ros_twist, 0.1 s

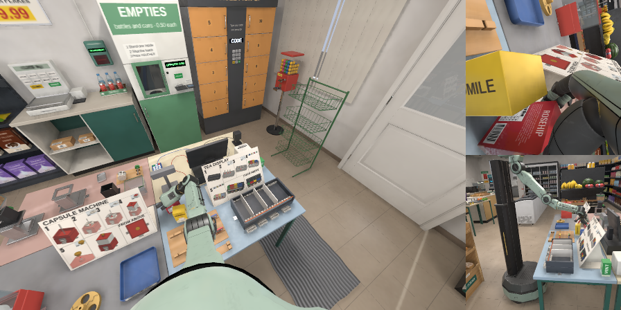R 738 158 84, 53 20 -82, -36 93 0, 88, tips 19 1 149, 31 109 150, 8 109 150, -13 49 79. Base. Head -21 43. Camera 107 -29 975, 68 -26 -68, -35 -94 0

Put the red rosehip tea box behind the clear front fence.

twist: {linear: {x: 0.000, y: 0.000, z: 0.000}, angular: {x: 0.00, y: 0.00, z: 0.00}}
gripper: {position: 0.088}
thumb: {thumb_x: 0.000, thumb_y: 0.034, thumb_z: 0.000}
index: {index_x: 0.000, index_y: 0.000, index_z: 0.000}
middle: {middle_x: 0.000, middle_y: -0.019, middle_z: 0.000}
ring: {ring_x: 0.000, ring_y: 0.000, ring_z: 0.000}
cmd_vel: {linear: {x: 0.000, y: 0.000}, angular: {z: 0.00}}
head: {pan: 0.00, tilt: 0.00}
